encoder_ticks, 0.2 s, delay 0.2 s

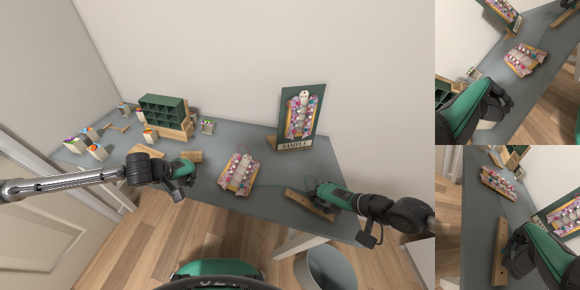R joints 82 106 -118 127 64 -17 -7, 324 -348 20, 10 -6 -99, 82 57 5, 0, tips 18 39 105, 19 50 107, 7 45 63, -10 42 56, -22 42 51. L joints 68 64 -90 132 40 -52 44, 378 101 71, 0 0 -100, -80 60 1, 0, tips 10 -46 121, 21 -48 124, 6 -44 69, -10 -41 61, -21 -40 55. Torso joints 282. Base. Head 0 41. Camera 121 0 538, 69 0 -72, 0 -100 0
2980,3250,709,3495,2777,1860,1965,0,18,39,105,19,50,107,7,45,63,-10,42,56,-22,42,51,2819,2773,1028,3555,2501,1460,2550,0,10,-46,121,21,-48,124,6,-44,69,-10,-41,61,-21,-40,55,282,0,0,2048,2048,2517

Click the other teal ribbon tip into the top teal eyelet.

2962,3277,773,3530,2856,1817,1898,0,18,45,103,20,44,104,7,45,63,-10,42,56,-21,42,51,2819,2774,1028,3555,2501,1461,2549,0,12,-46,121,21,-48,125,6,-44,69,-11,-41,61,-21,-40,55,282,0,0,2048,2048,2517
